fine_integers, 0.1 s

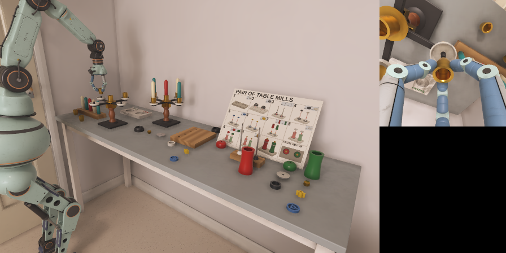R 405 11 204, 0 -1 -100, 0 100 -1, 22, tips 0 -19 145, 17 11 145, -17 9 145. Base. Camera -345 -1303 475, 73 59 -33, 63 -77 3
40548,1144,20436,-75,31410,-230,2227,0,-1857,14550,1685,1071,14478,-1659,898,14517,0,0,0

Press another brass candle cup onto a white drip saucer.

40126,837,19736,-66,31476,-332,2757,0,1506,12295,-2214,-1080,10929,2045,-1596,11100,-1,7,0
